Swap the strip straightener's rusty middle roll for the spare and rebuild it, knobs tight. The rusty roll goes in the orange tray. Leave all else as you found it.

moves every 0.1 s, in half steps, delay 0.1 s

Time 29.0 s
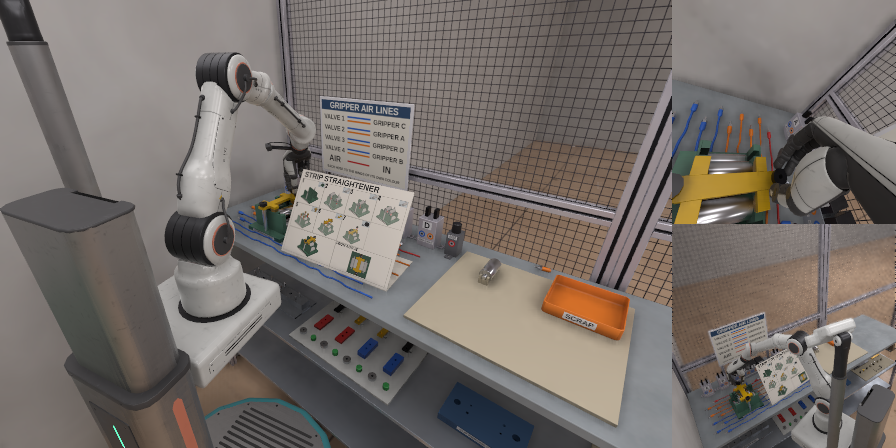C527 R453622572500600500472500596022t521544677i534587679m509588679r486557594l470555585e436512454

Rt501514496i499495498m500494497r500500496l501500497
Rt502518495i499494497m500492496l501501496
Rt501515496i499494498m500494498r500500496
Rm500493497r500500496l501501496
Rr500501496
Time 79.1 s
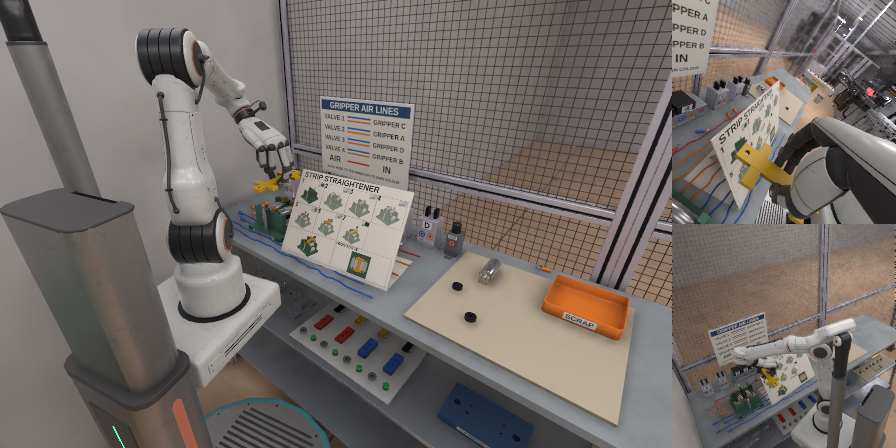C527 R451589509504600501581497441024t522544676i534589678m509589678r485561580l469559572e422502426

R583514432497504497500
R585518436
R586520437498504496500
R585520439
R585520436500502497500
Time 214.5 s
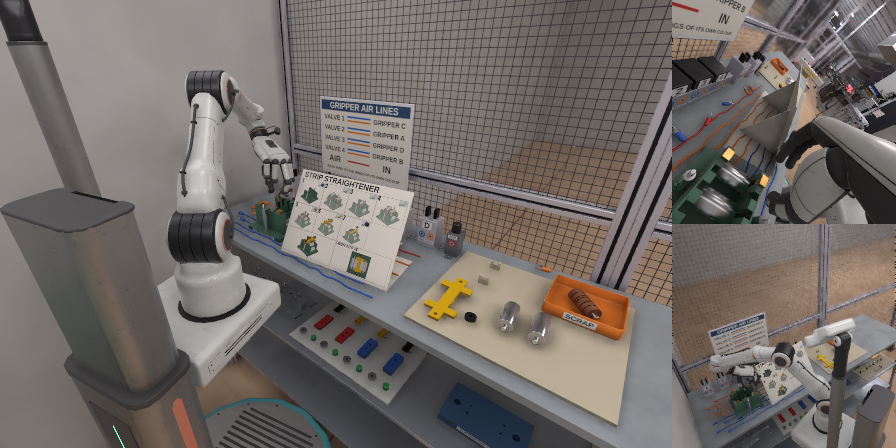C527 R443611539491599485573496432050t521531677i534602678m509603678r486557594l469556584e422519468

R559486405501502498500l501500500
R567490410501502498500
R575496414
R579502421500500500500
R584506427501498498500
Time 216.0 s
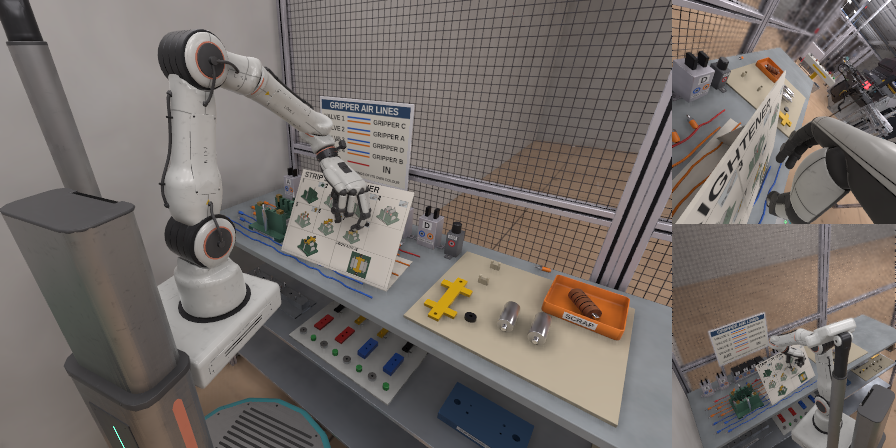C527 R508615480491599494575503434050t521531676i534602678m509603678r486557594l470556584e432502427

R586512432503498497500
R584512430503498497500
R584510430501498496500
R583510429501498496500
R583510429503500497500
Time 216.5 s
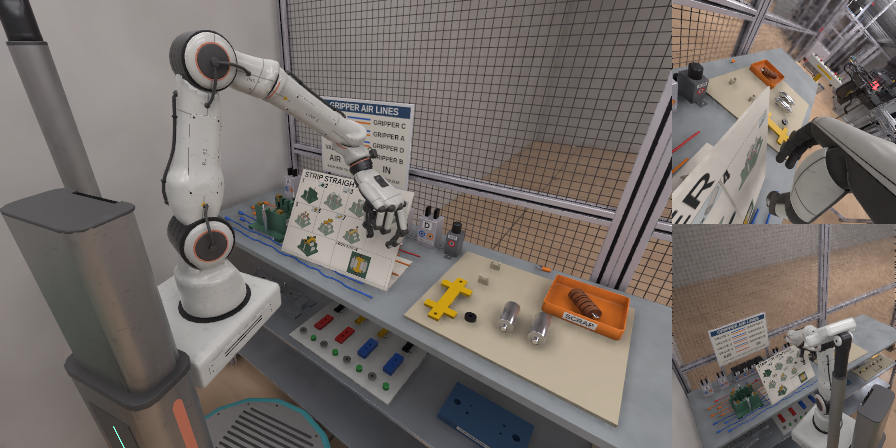C527 R531618462491600497577505436050t521531676i534602678m509603678r486557594l470556584e437503426

R583510429503500497500
R584508427501500496500
R583510429502500494500
R584512430504498495500
R585514433
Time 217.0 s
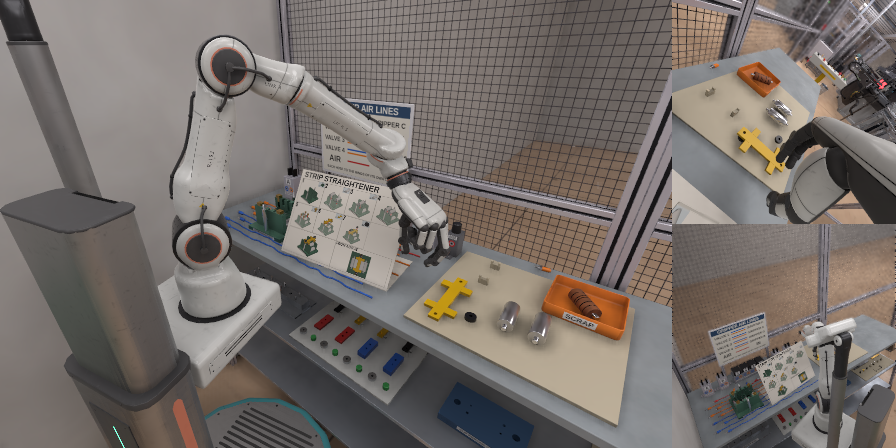C527 R554621442491600500577507437050t521531676i534602678m509603678r486557594l470556584e448505425

R586514432501500496500
R585516433503500497500
R586516434
R589518434503500497500
R588518436
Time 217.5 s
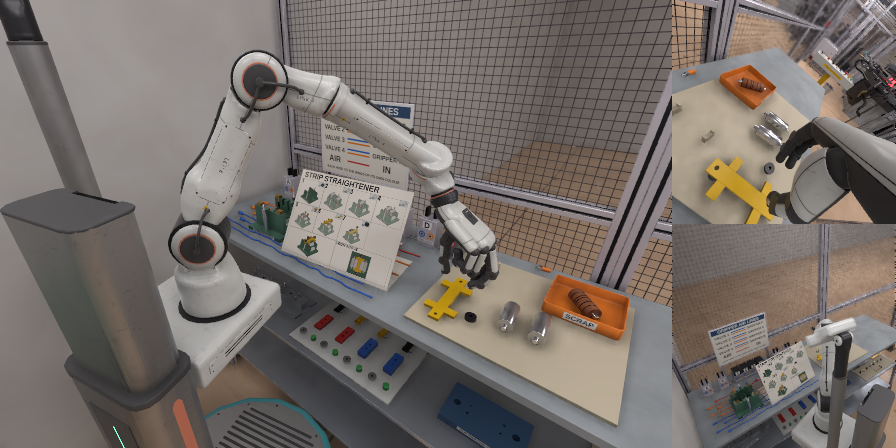C527 R578626425491599503578510438050t521531676i534602678m509603678r486557594l470556584e464512422

R586520437501500496500
R581518443501498496500
R565514456501498496500
R546510468501500496500
R522504484
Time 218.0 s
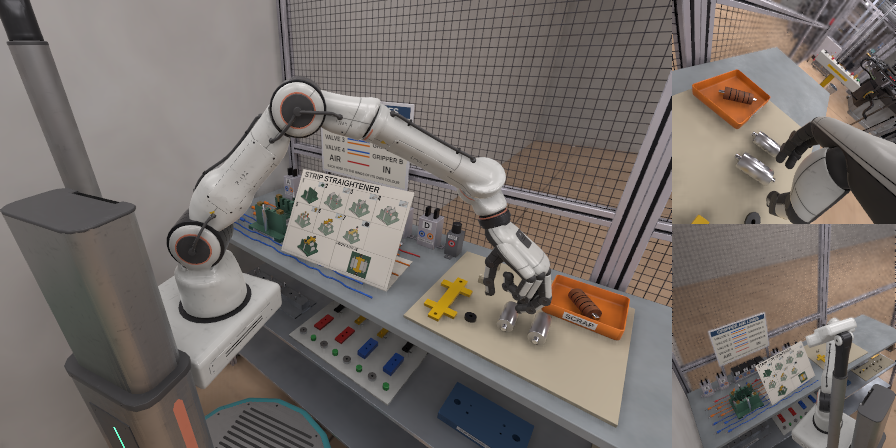C527 R600631409490599506579511439050t521531676i534602678m509603678r486557594l470556584e481524417

hold
R498498499
hold
hold
hold
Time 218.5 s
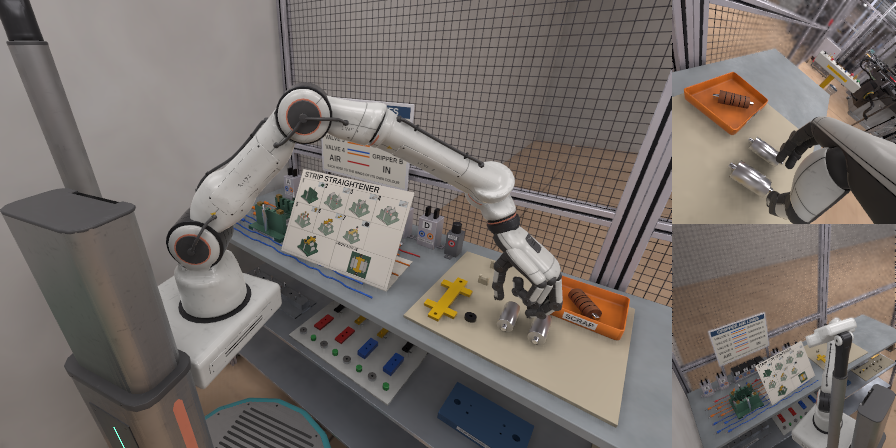C527 R603631407492599506578510439050t521531676i534602678m509603678r486557594l470556584e483525416

R497500503
R496500505
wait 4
R497498500
hold
hold
R505514512
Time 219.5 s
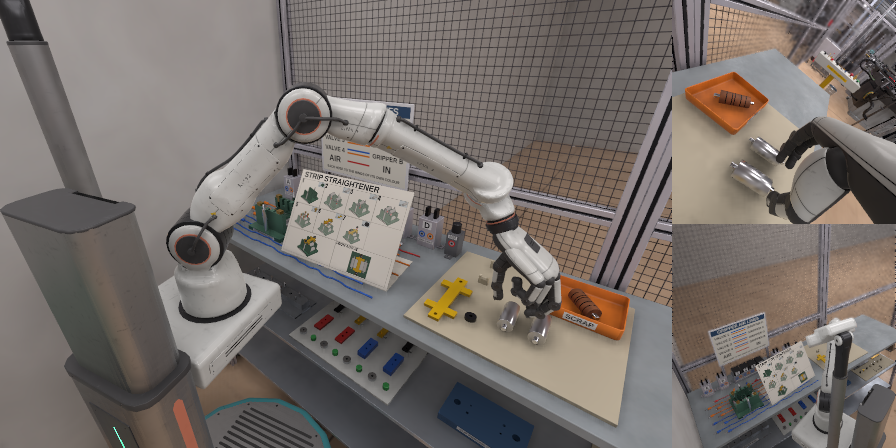C527 R603632408492599506578510439050t521531676i534602678m509603678r486557594l470556584e483525417

R513530525500498500500
R515540529
R513538525
R509540521
R504538514
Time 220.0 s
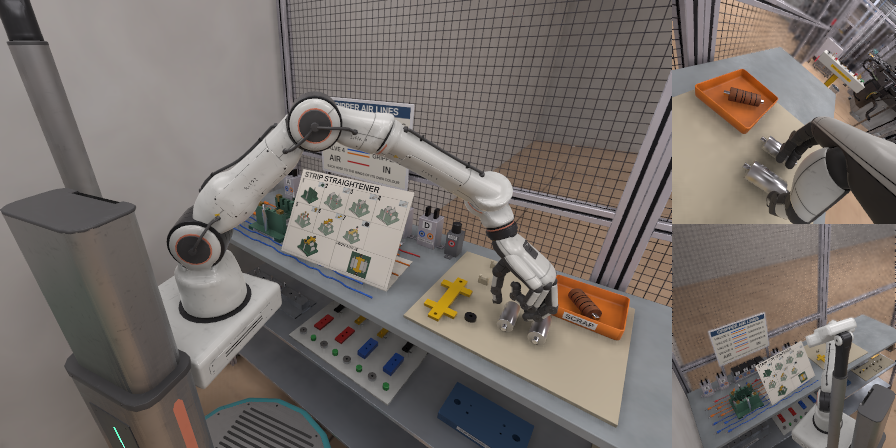C527 R606640413491599506579511439050t521531676i534602678m509603678r486557594l470556584e488530419

R498536509
R496532505m500501501
R495530503502498501500m500505502
Rm501507503
Rm501509503
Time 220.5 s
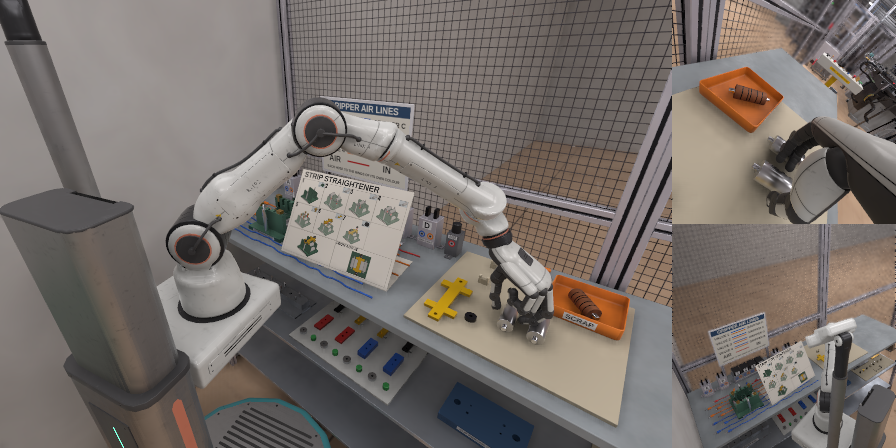C527 R607645415495600504579507439047t521531676i534602678m508596676r486557594l470556584e490533421

Rm501510504
Rt500503500i500496500m501504503
Rt500505500i500494500m501500502
Ri500494500m501498501
Rt500504500i500494500m501498501
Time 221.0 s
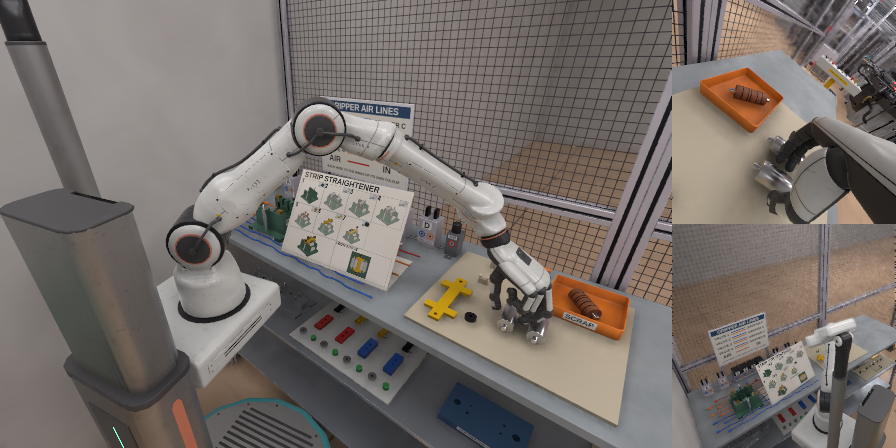C527 R607645415496600503579505439042t521533676i534599678m508595677r486557594l470556584e490532421

Rt500504500i500494500m501500502
Rt500504500i500494500m501507503
Rt500499500i500494500
R494520500t500499500i500494500
Rt500508499i499496499m500503502
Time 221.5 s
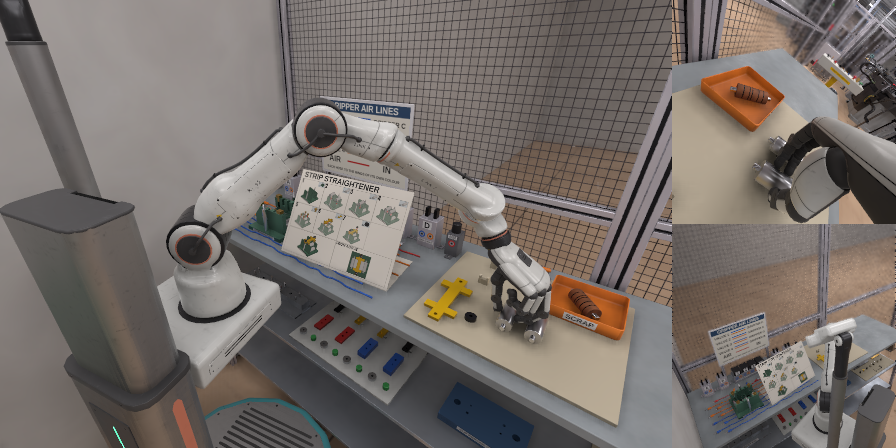C527 R607646415494600504579507440030t521537677i534590679m508587675r486557594l470556584e490533421

Rr500500498l500500498
Rr500501497
Rt501508498l500500498
Rr500501498
Rl500500499
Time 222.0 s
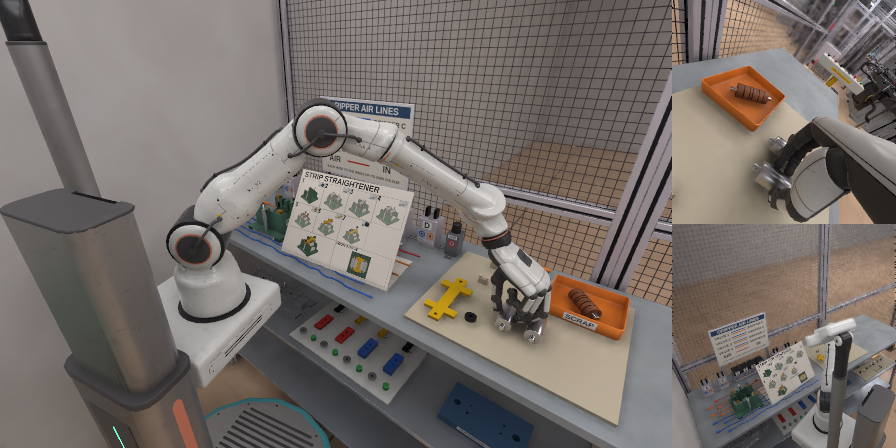C527 R607646416494600504579507440029t521537677i534588678m508586675r486558591l470556582e490533421

hold
R496514499
R497490497
R495462496
R483438498i500496499m500500501
R462428507t500503500r500500499
R430446516t500503500m500498500l501501499
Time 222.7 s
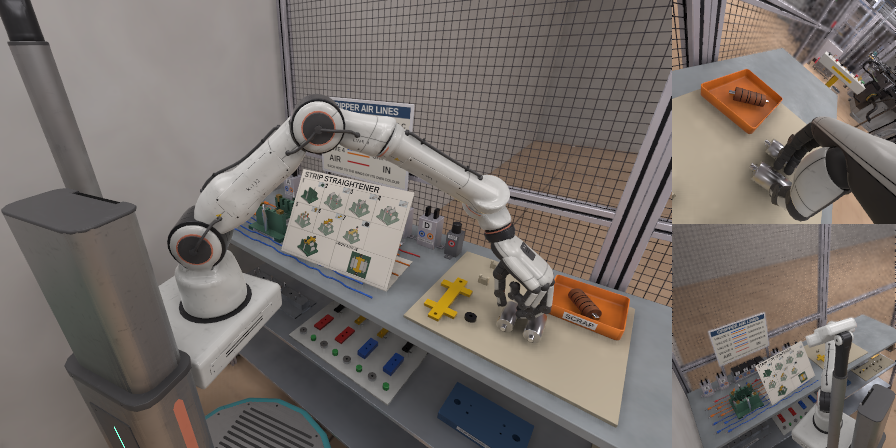C527 R606639415492600506579509440022t522544675i533586678m508590677r486558590l469556582e487530420

R408466524t499497502i500500501m501499501r500499504l501500503
R399474528t499500502i500497501m501496501
R397474530t499501501
R417480526t500506500i500494500m500494500l500500501
R460490513t500507500i500494500m500494500
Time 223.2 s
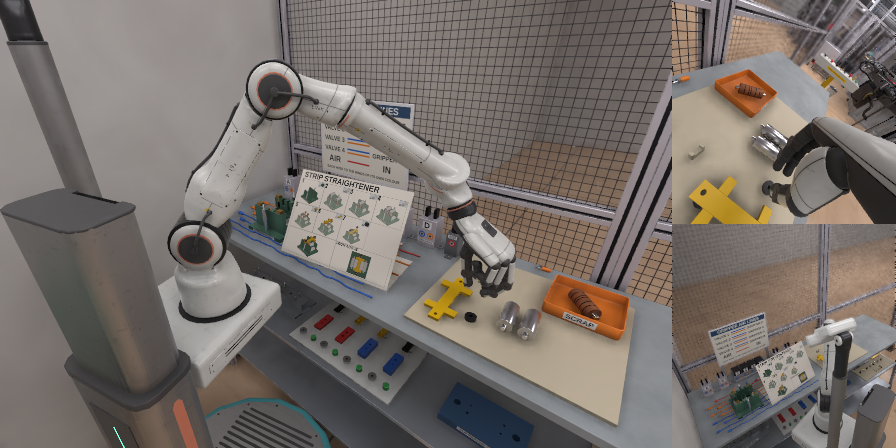C527 R583629422494600506580509440018t521545677i534583678m509586678r486557594l470556585e467513421

Ri500494500m500494500
R500502500t500505500i500494500m500494500
R500498500500500500500t500500499i500505500m500502500
R517502496t500493500i500512500m500510500
R536508492t500487500i500518500m500516500
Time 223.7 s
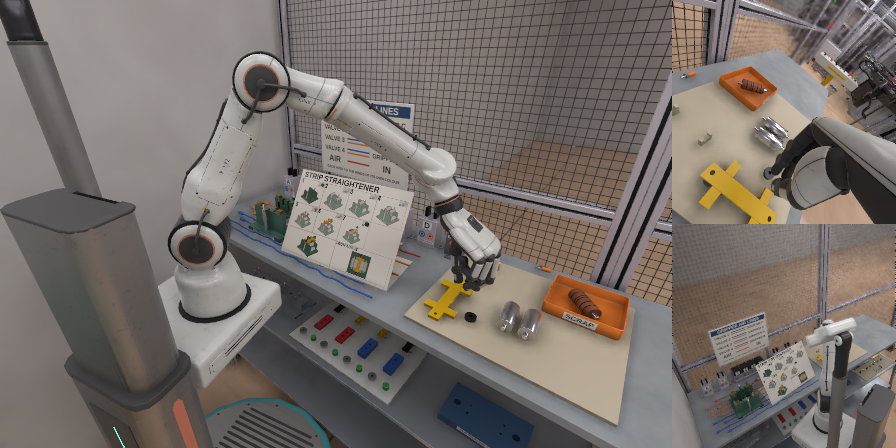C527 R578628423493600506579509440003t522552677i534575679m509578678r486557594l470556585e464511421

R547514488500502500500t500483500i500519500m500518500
R549512489t500485500i500516500m500515500
R547510488
R547510488500502500500i500504500
R547510488
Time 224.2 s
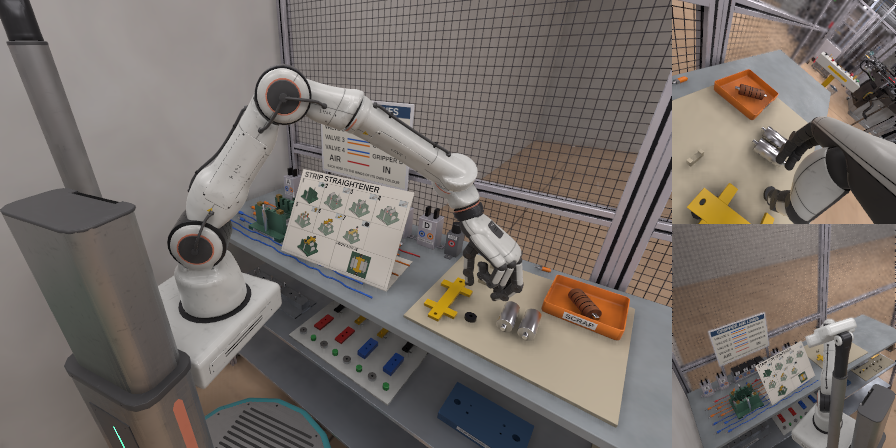C527 R591631421492600506579510439047t521532677i534601678m509601678r486557594l470556585e474518421

R547510488
R543514490
R536518492500502497500
R522522493
R508524497
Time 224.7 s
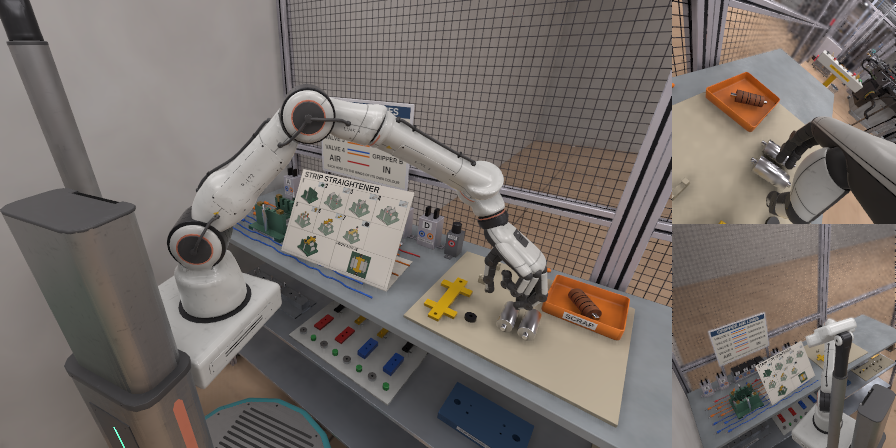C527 R603635418491599506578511438050t521531677i534602678m509602678r486557594l470556585e485527421

R500522500
R497518500
R496516499
R497512500
hold
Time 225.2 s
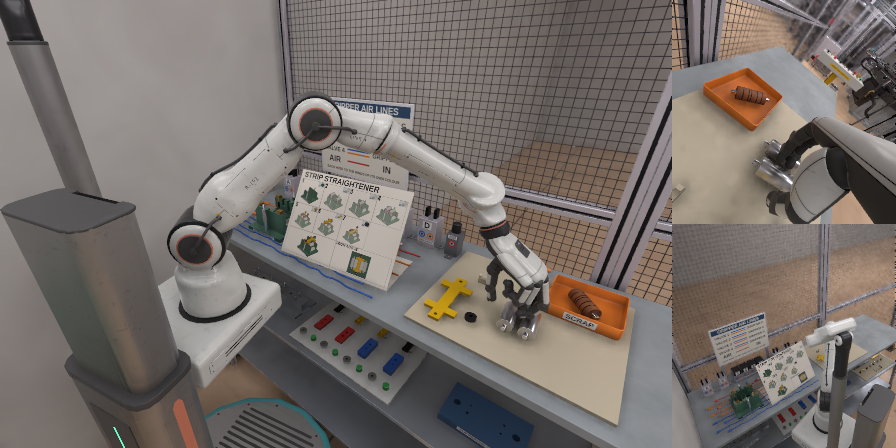C527 R604641417492599506578510438050t521531677i534602678m509602678r486557594l470556585e487530421

hold
R498498499
hold
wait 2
R497496500
hold
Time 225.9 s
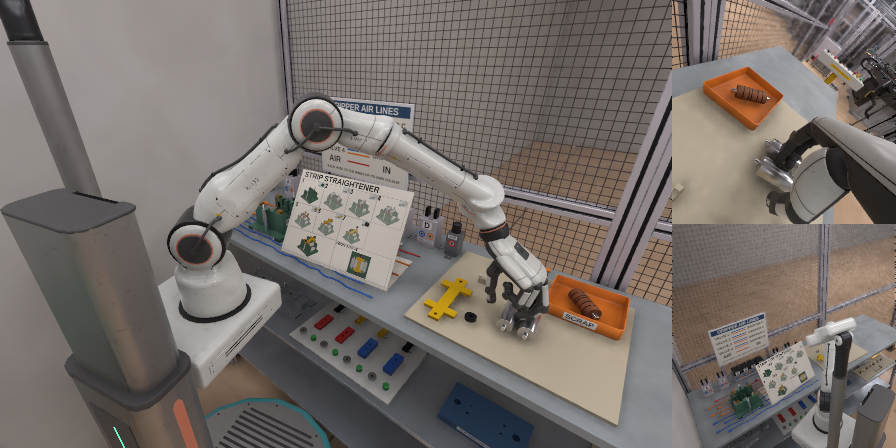C527 R605642417492600506578510438050t521531677i534602678m509602678r486557594l470556585e488530421

hold
hold
R497500500
hold
R497500500
hold
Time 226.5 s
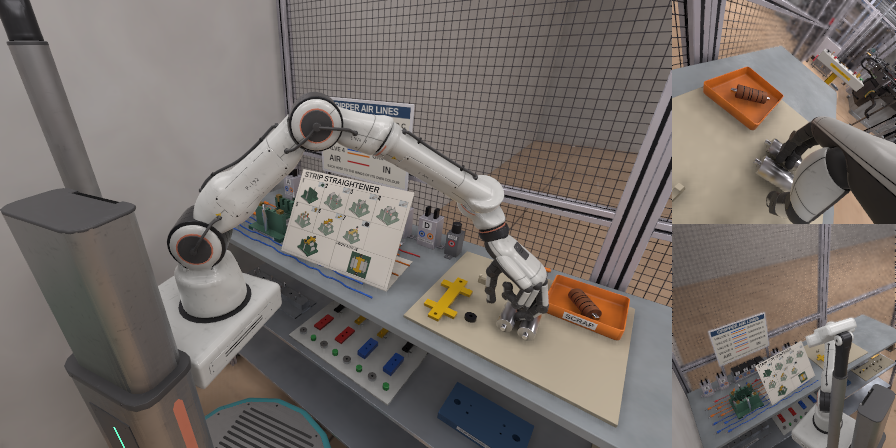C527 R604642417492600506578510438050t521531677i534602678m509602678r486557594l470556585e488530421

hold
R498500499
hold
R497500500
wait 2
R498498499
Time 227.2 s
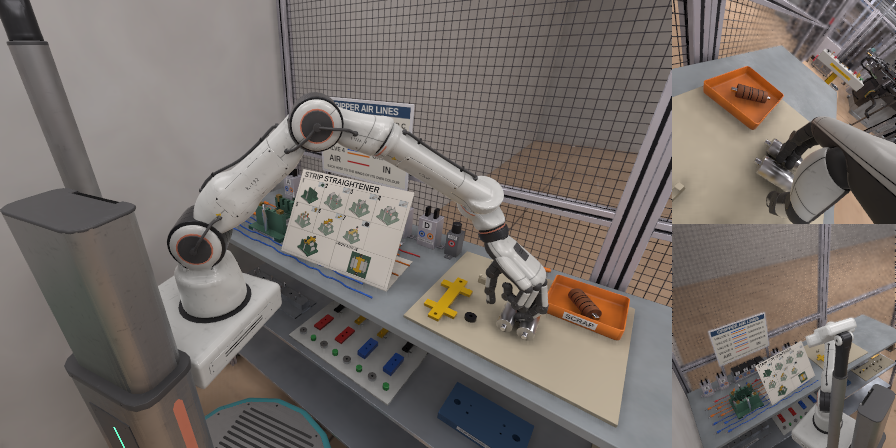C527 R604643417492600506578510438050t521531677i534602678m509602678r486557594l470556585e488530421

hold
R498500499
R497500500
R497500500
hold
Rm499501500
R497500500
R498500499
R504496495m500501500
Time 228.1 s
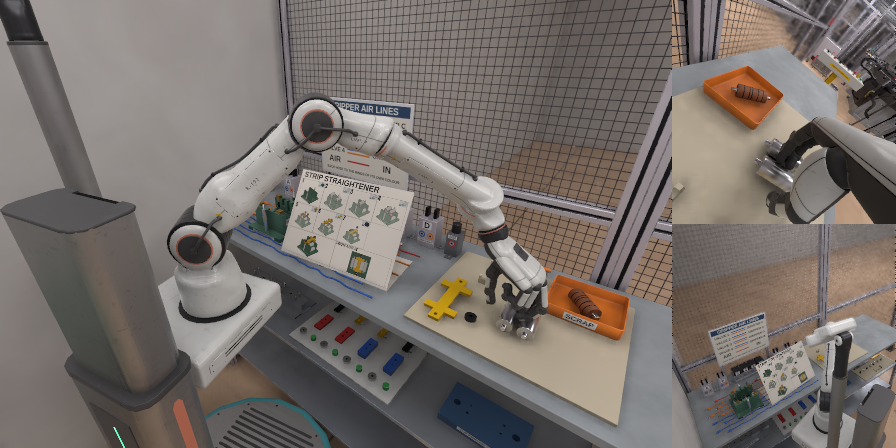C527 R604643417493600506578510438050t521531677i534602678m509602678r486557594l470556585e488530421

R508494491
R512492489
R513492488
R515492486
R516490485
